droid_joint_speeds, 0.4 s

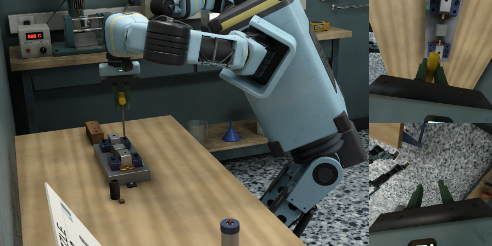R joints 136 55 -101 117 -77 90 -5, 441 -257 165, 0 -1 -100, 91 -42 0, 39. L joints 146 61 -113 120 -76 86 166, 427 296 158, 0 0 -100, 93 37 0, 18. Torso joints 415. Base. Camera -73 1671 587, 21 -92 -32, -98 -21 -4

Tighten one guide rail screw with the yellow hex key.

[0.00, 0.00, 0.00, 0.00, 0.00, 0.00, 0.00, 0.65, -0.07, 0.02, 0.04, 0.02, -0.05, -0.01, -0.49, 0.89, 0.000, 0.000, 0.000, 0.000]
